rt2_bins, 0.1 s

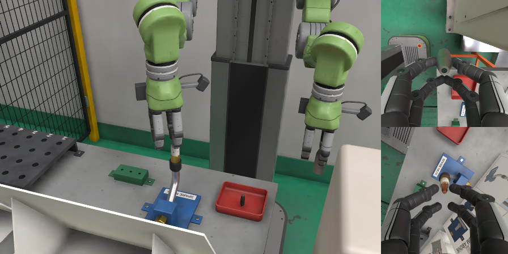R 561 -56 188, 0 0 -100, 85 53 0, 16, tips 18 -16 146, 18 16 146, -18 13 146, -18 -13 146. L 429 246 127, 0 0 -100, 100 0 0, 19, tips 18 16 145, 18 -19 145, -18 -4 145, -18 5 145. Base. Camera 1146 204 627, -80 -28 -54, -33 95 -1

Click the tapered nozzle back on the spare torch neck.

0 130 130 128 128 128 170 219 128 128 128 128 128 128 128 128 129 128 128 128 128 128 128 128 128 128 247 128 128 128 128 128 128 128 128 128 128 128 128 128 128 128
